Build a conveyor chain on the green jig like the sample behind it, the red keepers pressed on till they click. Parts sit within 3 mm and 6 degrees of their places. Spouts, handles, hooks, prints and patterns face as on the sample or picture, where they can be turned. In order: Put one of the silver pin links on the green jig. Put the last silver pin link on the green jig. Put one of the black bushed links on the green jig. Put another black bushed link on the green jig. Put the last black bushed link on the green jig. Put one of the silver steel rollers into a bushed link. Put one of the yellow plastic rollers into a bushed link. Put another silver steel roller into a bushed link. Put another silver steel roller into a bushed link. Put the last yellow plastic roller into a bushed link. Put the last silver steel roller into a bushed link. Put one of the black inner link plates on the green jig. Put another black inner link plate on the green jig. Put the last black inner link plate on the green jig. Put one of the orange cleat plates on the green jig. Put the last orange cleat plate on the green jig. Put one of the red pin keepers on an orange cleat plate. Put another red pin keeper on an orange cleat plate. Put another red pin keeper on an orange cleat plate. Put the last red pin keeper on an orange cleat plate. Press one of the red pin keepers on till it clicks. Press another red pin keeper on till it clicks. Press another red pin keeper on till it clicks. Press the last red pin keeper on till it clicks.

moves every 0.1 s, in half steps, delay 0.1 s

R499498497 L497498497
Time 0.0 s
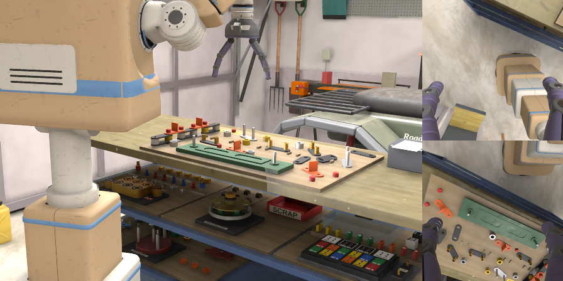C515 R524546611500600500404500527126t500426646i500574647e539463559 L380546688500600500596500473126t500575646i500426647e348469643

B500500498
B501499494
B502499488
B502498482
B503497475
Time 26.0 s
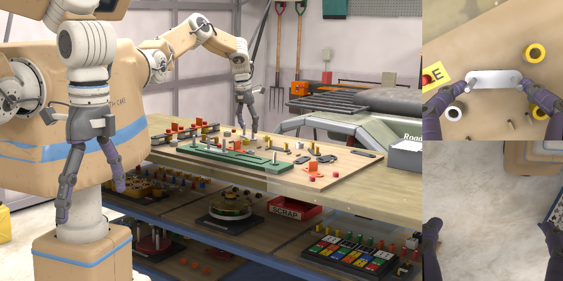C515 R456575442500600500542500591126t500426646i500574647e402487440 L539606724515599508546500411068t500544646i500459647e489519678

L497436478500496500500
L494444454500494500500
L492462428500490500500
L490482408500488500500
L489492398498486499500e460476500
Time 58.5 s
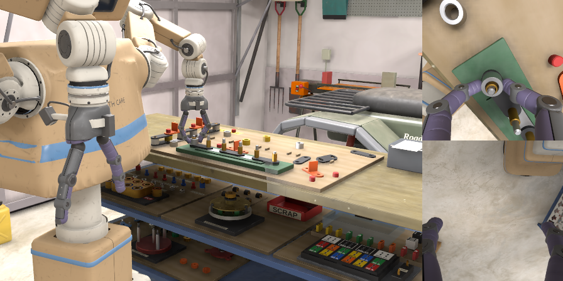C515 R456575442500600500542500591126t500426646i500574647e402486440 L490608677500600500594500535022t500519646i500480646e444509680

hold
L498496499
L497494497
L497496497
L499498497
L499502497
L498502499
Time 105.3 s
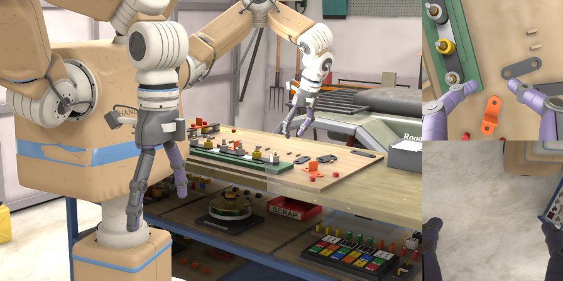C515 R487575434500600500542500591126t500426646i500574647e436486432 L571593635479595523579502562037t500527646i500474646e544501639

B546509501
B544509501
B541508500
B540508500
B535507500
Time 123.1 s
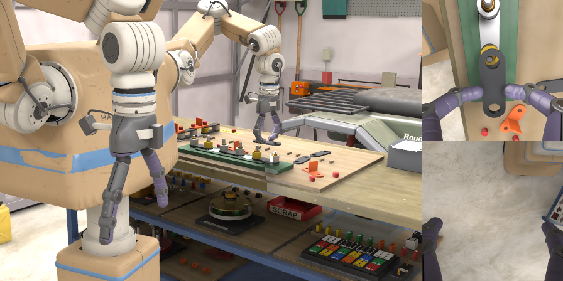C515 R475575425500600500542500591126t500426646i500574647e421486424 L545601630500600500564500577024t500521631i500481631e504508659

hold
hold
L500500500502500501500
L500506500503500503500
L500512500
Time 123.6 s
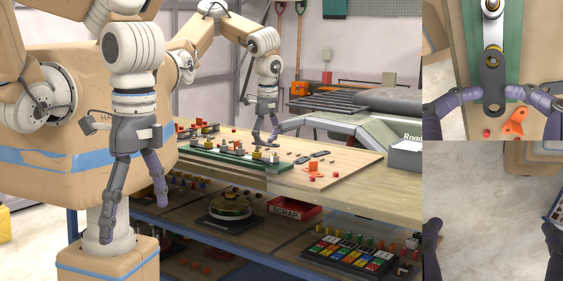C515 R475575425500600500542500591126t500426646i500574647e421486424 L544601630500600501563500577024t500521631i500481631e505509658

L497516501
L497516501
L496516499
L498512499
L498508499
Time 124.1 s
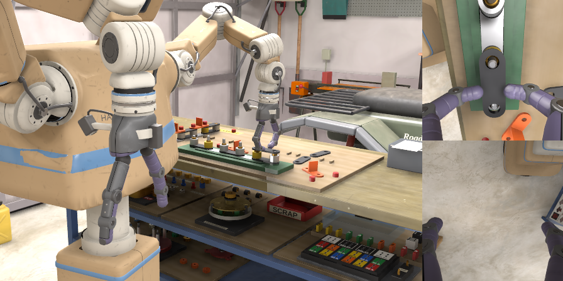C515 R475575425500600500542500591126t500426646i500574647e421486424 L545606630499600501563500577024t500521631i500481631e507512659

hold
hold
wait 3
L496498501
hold
hold
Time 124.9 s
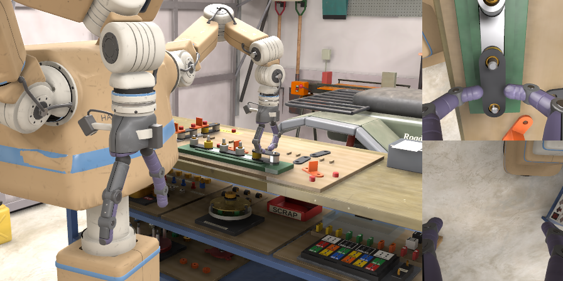C515 R475575425500600500542500591126t500426646i500574647e421486424 L544607630499600501563500577024t500521630i500481631e507512659

hold
Lt500497498i500505498
Lt500501500i500501500
Lt500502500i500498500
L498496499t500501500i500499500
L501490503500504500500t500503500i500496500
L504482506500510500500t500507500i500491500
L512476508501520498500
L517474512501528498500
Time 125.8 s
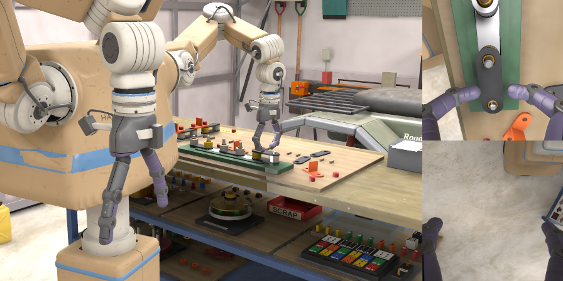C515 R475575425500600500542500591126t500426646i500574647e421486424 L546604631499600501569500572037t500528630i500474631e507511658

L522482516500534500500
L524492516500538500500
L525496519500538500500
L525496519500538500500
L526498517501538498500t500499500
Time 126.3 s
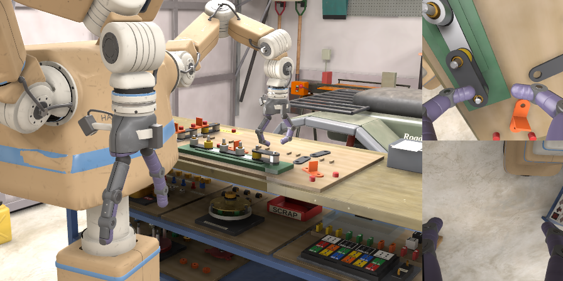C515 R475575425500600500542500591126t500426646i500574647e421486424 L553602636499600501589500545042t500530630i500472631e509509656

L525498519501540498500
L524500518501538498500
L524504516501538498500
L526508517500540500500
L526510517500540500500
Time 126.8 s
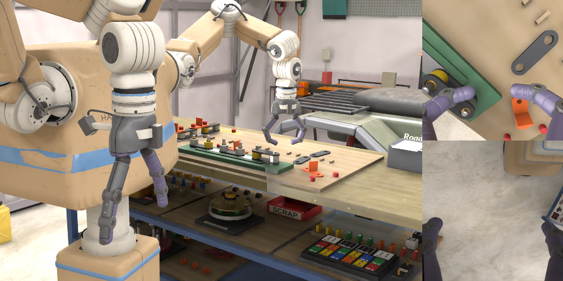C515 R475575425500600500542500591126t500426646i500574647e421486424 L561604640500600501599500510041t500529630i500472631e514509654

L526512517500538500500
L526512517501538498500
L524512518501538498500
L524510518499540497500
L526510517498538499500
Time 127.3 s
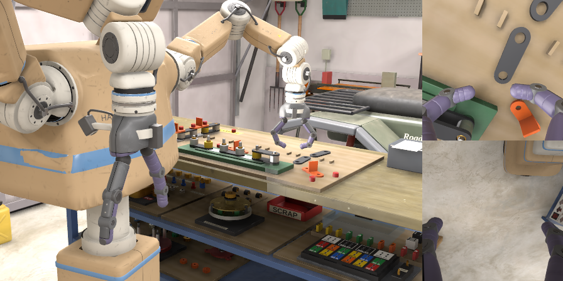C515 R475575425500600500542500591126t500426646i500574647e421486424 L568608645500600500597500474041t500529630i500472631e520510650

L526510517500538500500
L524512516501536498500
L519510512501532498500
L513508511500524500500
L508504507500514500500
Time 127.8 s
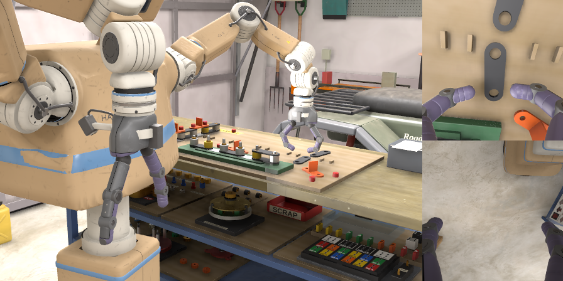C515 R475575425500600500542500591126t500426646i500574647e421486424 L575612649499600500584501447041t500529630i500472631e526512646

L501500503501506498500
L498496499
hold
hold
hold
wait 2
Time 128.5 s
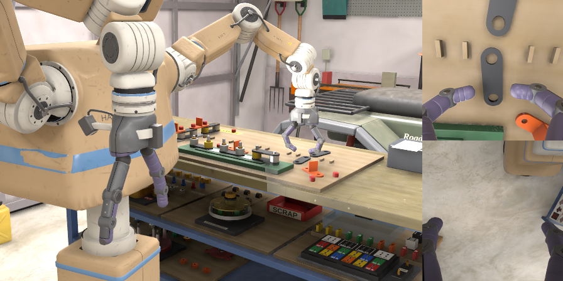C515 R475575425500600500542500591126t500426646i500574647e421486424 L576612650500600500583500444041t500529630i500472631e526512645

L496494499
hold
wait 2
L496504499
L496510499
L498520499
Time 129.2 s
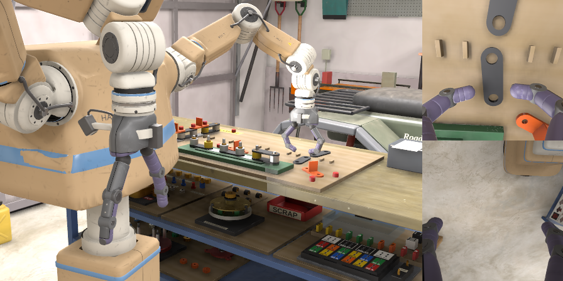C515 R475575425500600500542500591126t500426646i500574647e421486424 L575613650500600500583500444041t500529630i500472631e526513646

L498526499
L496524499
L496514499t500495500i500505500
L496506499
L498500499t500495500i500505500
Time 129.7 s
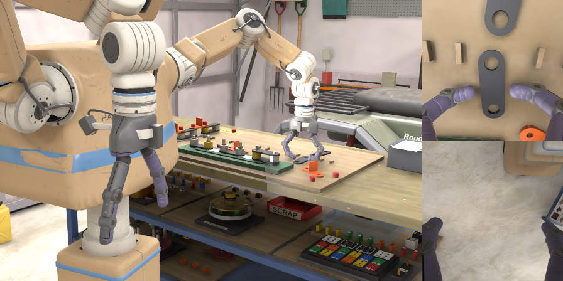C515 R475575425500600500542500591126t500426646i500574647e421486424 L575619649500600500583500444035t500525630i500474631e528516646

L498498499i500505500
Lt500498500i500505500
Lt500498500i500505500
Lt500497500i500505500
Lt500501500i500501500
Lt500500499i500503499
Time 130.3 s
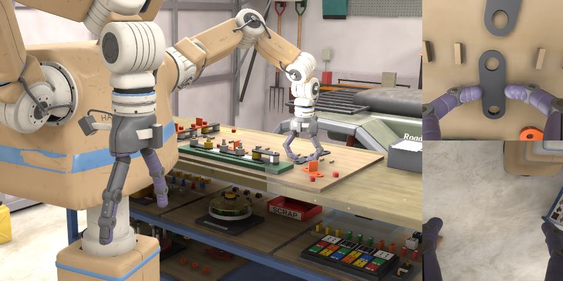C515 R475575425500600500542500591126t500426646i500574647e421486424 L575619649500600500583500444026t500523630i500480630e528516646

Lt500498498i500505497
hold
L498494499t500496499i500505498
L498482499
L496466499
L490442499500496500500i500506498
L484422499500490500500t500496498i500507497
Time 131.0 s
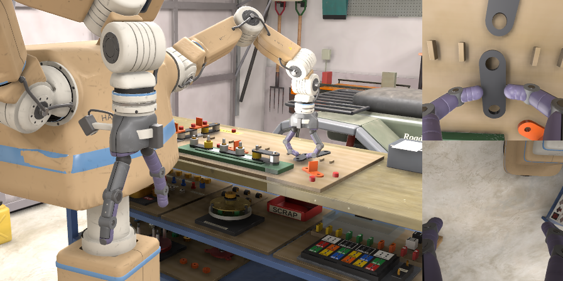C515 R475575425500600500542500591126t500426646i500574647e421486424 L575613650500600500584500445024t500522630i500481630e526513646

L471420499500482500500t500495498i500508497
L460432500500472500500t500494497i500509496
L453454502499466502500
L448476500499462502500
L446492499499460502500
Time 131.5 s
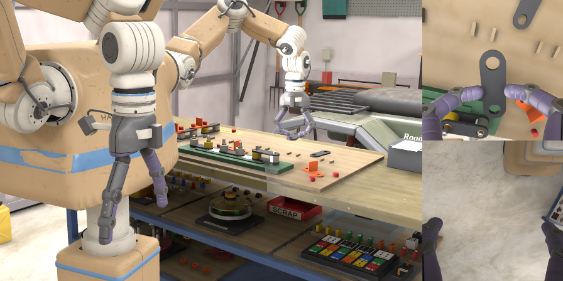C515 R475575425500600500542500591126t500426646i500574647e421486424 L565599650500600500595500468024t500522630i500481630e514505651

L448496500500462500500
L446498499500462500500
L448496500499462502500
L447496502499460502500
L445496501500460500500
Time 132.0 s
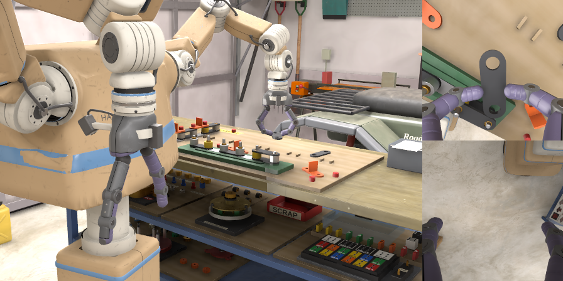C515 R475575425500600500542500591126t500426646i500574647e421486424 L552599650500600500600500505024t500522630i500481630e502505658

L448496500500462500500
L446496499499462502500
L446496499499462502500
L448496500500462500500
L448496500500462500500
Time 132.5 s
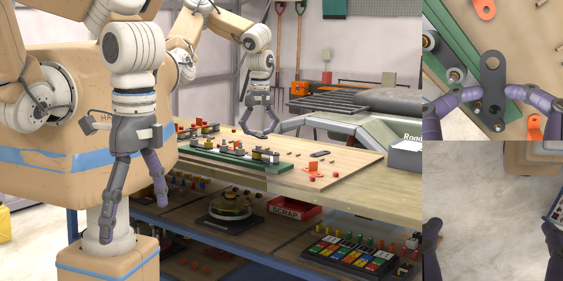C515 R475575425500600500542500591126t500426646i500574647e421486424 L538599650501600500592499539024t500522630i500481630e489504661

L448496500499462502500
L448498500499462502500
L449498500500462500500
L451502501500464500500
L456504500499468502500
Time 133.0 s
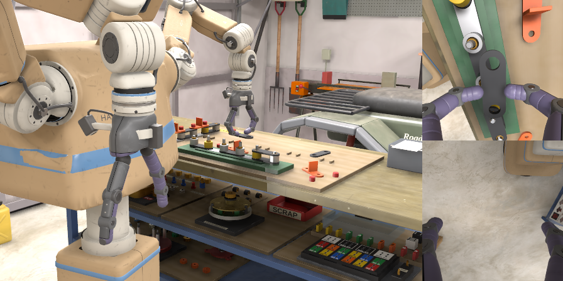C515 R475575425500600500542500591126t500426646i500574647e421486424 L525599651501600500573499569024t500522630i500481630e477502661

L466506500499478502500
L481504500500486500500
L489500501
hold
hold
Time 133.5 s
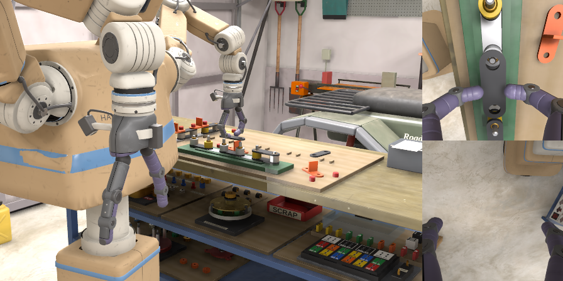C515 R475575425500600500542500591126t500426646i500574647e421486424 L520601651500600500564500577024t500522630i500481630e474502661

hold
hold
hold
L498498499
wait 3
L497500501
L497506501
L498512499502500501500
L498516499
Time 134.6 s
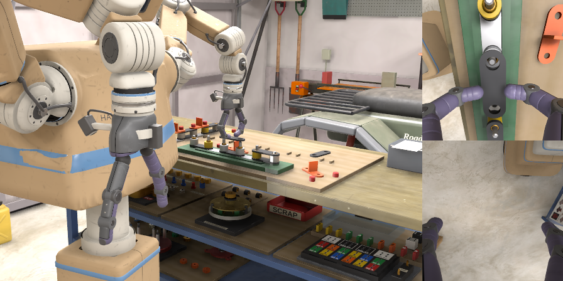C515 R475575425500600500542500591126t500426646i500574647e421486424 L520602651500600500564500577024t500522630i500481630e475503661

L497518501
L497518501
L498512499
L498508499
hold
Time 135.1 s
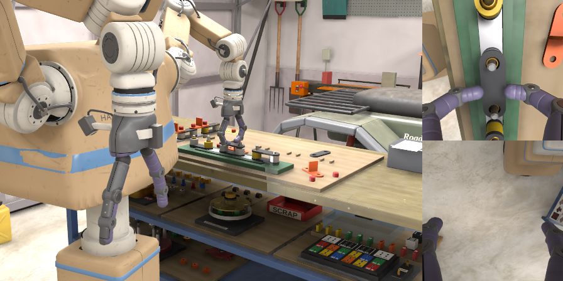C515 R475575425500600500542500591126t500426646i500574647e421486424 L520607651500600501564500577024t500522630i500481630e477506663

hold
Lt500496498i500507498
L498496499t500498499i500502499
Lt500501500i500499500
L498494499
L504482501500504500500t500503500i500497500
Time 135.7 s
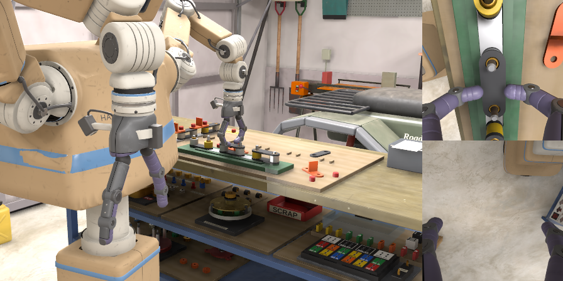C515 R475575425500600500542500591126t500426646i500574647e421487424 L520607651500600501564500577024t500522630i500481631e477506663

L514470502502510501500t500508500i500491500
L525464506503518503500t500507500
L537464510503528503500i500493500
L549476512505534504500t500501500
L553490513505536504500
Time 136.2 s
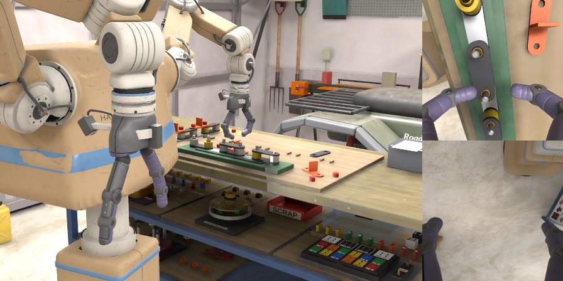C515 R475575425500600500542500591126t500426646i500574647e421486424 L527600653498600503576499565040t500529630i500472631e484503661

L555498513507538504500
L555498513507538504500
L553498513508536502500
L551498512508536501500
L553498513508538501500
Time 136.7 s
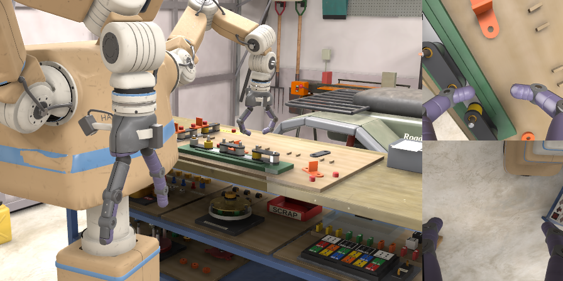C515 R475575425500600500542500591126t500426646i500574647e421486424 L542600657496599510593500536041t500529630i500472631e499505659

L555500513508538501500
L553506513508538501500
L553508513508538501500
L553510513507538498500
L553512513508536496500
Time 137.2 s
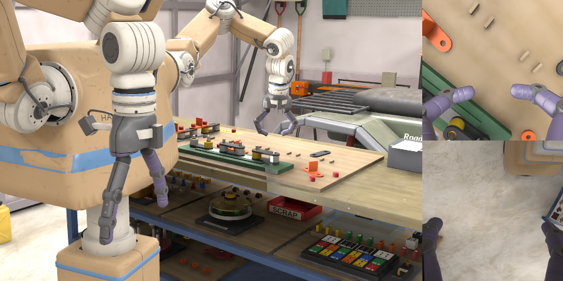C515 R475575425500600500542500591126t500426646i500574647e421486424 L559602661500598518600501497041t500529630i500472631e511508654

L551512512508536496500
L553510513509538497500
L553510513508538496500
L555510513508538496500
L553512513508538496500
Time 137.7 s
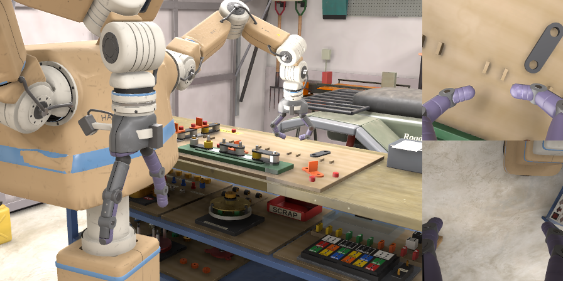C515 R475575425500600500542500591126t500426646i500574647e421486424 L572606664508597523594500467041t500529630i500472631e520510650

L553512513508538496500
L553510513506538494500
L551510512506538494500
L546510513506534494500
L542510512506530494500
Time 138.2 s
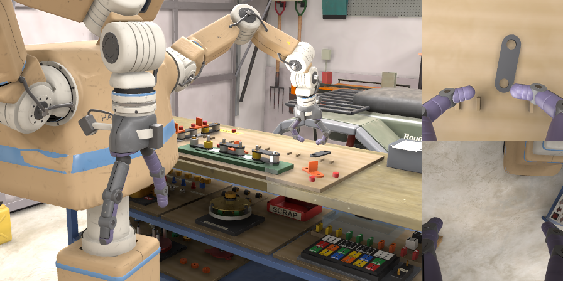C515 R475575425500600500542500591126t500426646i500574647e421486424 L588610668519595524577501436041t500529630i500471631e527514646

L529506507504522495500
L517502506501514496500
L506500502501508498500
L500498500
hold
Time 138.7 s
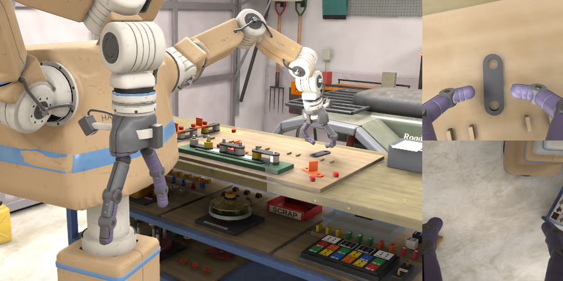C515 R475575425500600500542500591126t500426646i500574647e421487424 L594612669525594523566500425041t500529630i500471631e528517645

hold
L496496499
hold
L494496498
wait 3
L498502499
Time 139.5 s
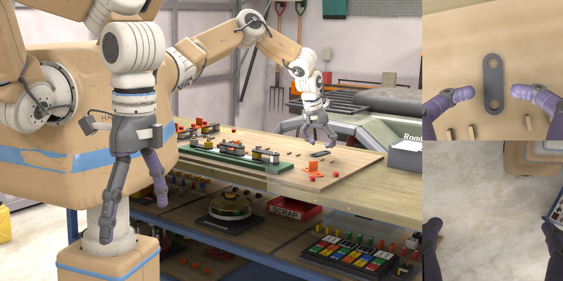C515 R475575425500600500542500591126t500426646i500574647e421486424 L594612669525594523566500425041t500529630i500471631e528516646

L498508499
L497520501
L497526501
L496522499
L496514499t500493500i500505500
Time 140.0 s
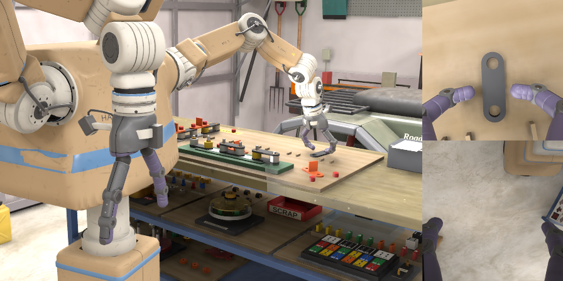C515 R475575425500600500542500591126t500426646i500574647e421486424 L594618669525594523566500425041t500529630i500471631e530520645

L496506499
L498502499i500505500
Li500505500
Li500505500
Lt500499500i500505500
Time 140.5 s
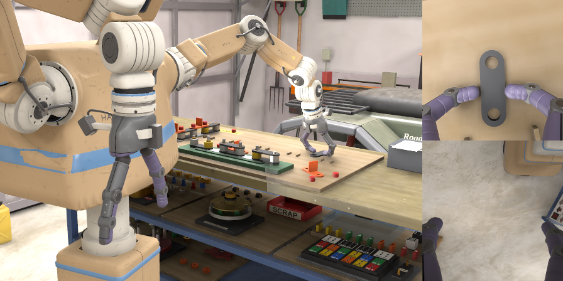C515 R475575425500600500542500591126t500426646i500574647e421486424 L594619669525594523566500425027t500522630i500479630e530521645

Lt500498500i500505500
Lt500501500i500501500
Lt500499499i500504498
hold
Lt500497499i500505498
L496494499
L496484499
L496468499501498498500t500497499
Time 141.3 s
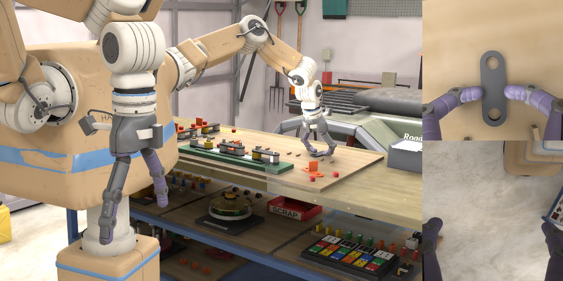C515 R475575425500600500542500591126t500426646i500574647e421486424 L594618669525594523566500425024t500522630i500481630e530520646

L489442501501494498500t500496498i500505498
L479422500500490500500t500497499i500503499
L461418498500482500500i500504499
L444428499500474500500i500505498
L430452501499468502500t500496498i500506497
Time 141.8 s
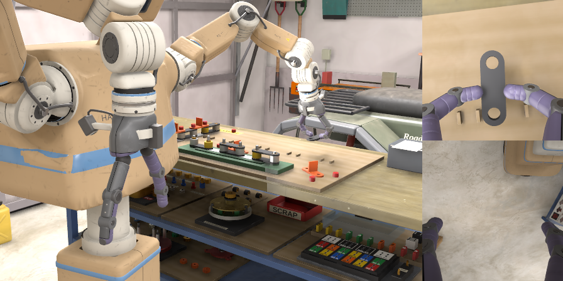C515 R475575425500600500542500591126t500426646i500574647e421487424 L587601669523594526575499434024t500521630i500481630e521509648

L424474501499462502500i500507497
L422488500499460502500t500495498i500508497
L422494500500460500500
L420496499501462503500t500494497i500509496
L420496499501462503500
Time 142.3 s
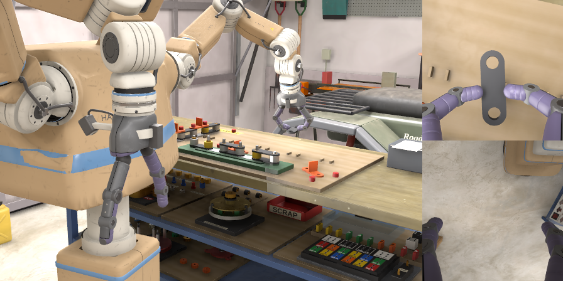C515 R475575425500600500542500591126t500426646i500574647e421486424 L567598670513594532593499464024t500521630i500481631e511504652

L422496500499462502500
L420498499499460502500
L423498498499462502500
L423496498500462500500
L424496501500462500500
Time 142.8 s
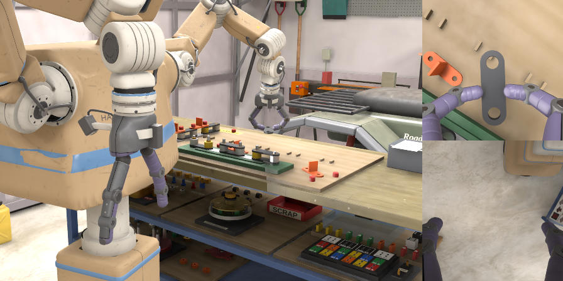C515 R475575425500600500542500591126t500426646i500574647e421486424 L546598670501594534600499498024t500521630i500481631e502501655

L424498501499462502500
L422496500499462502500
L422496500499462502500
L422496500500462500500
L424498501500464500500
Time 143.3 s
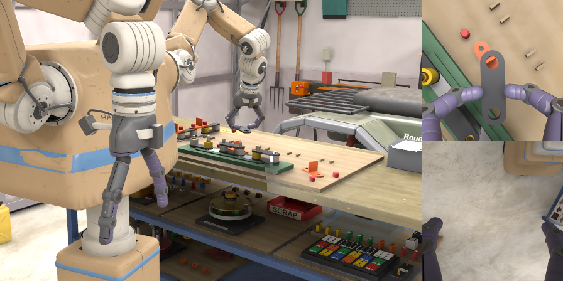C515 R475575425500600500542500591126t500426646i500574647e421486424 L526598670489594532594499533024t500521630i500481631e493498656

L422498500499462502500
L424496501499462502500
L424496501499462502500
L424498501500462500500
L430502501500466500500
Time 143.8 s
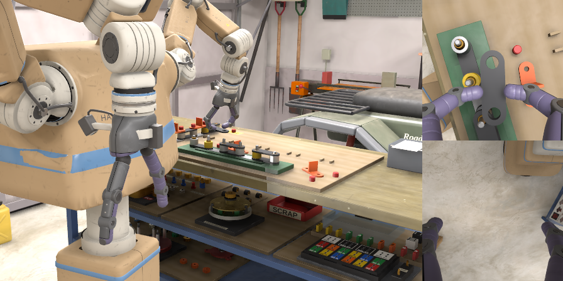C515 R475575425500600500542500591126t500426646i500574647e421486424 L504599671478594526575499566024t500521630i500481631e481496656

L437504501500470500500
L454504500499478502500
L471504499499486502500
hold
L496498501500498500500
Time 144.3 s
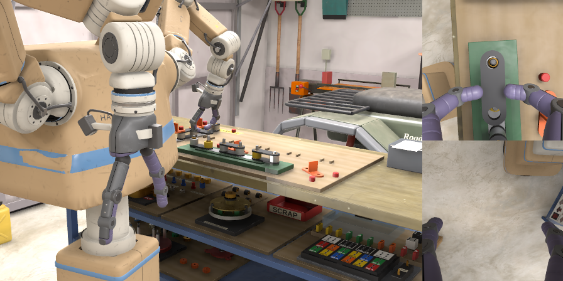C515 R475575425500600500542500591126t500426646i500574647e421486424 L495600671474594522565500576024t500521630i500481631e476496656

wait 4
L498498499
hold
L499498502
hold
hold
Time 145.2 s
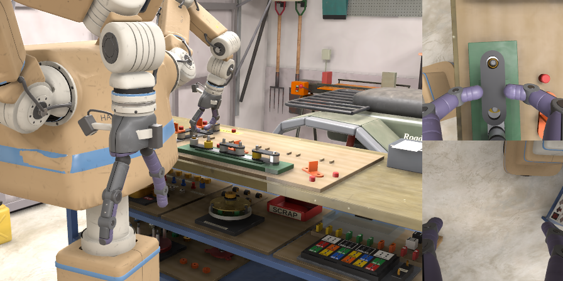C515 R475575425500600500542500591126t500426646i500574647e421486424 L496600671474594522564500576024t500521630i500481631e476496656

hold
L498500499
L498506499500498500500
L499512502
L499516502
L498518499
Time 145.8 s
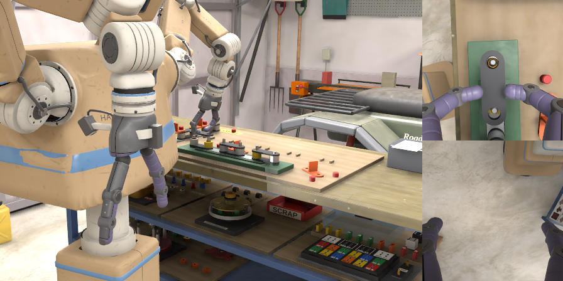C515 R475575425500600500542500591126t500426646i500574647e421486424 L496603671473594522564500577024t500521630i500481631e478498658

L498518499
L498514499
L498508499
L498502499
hold
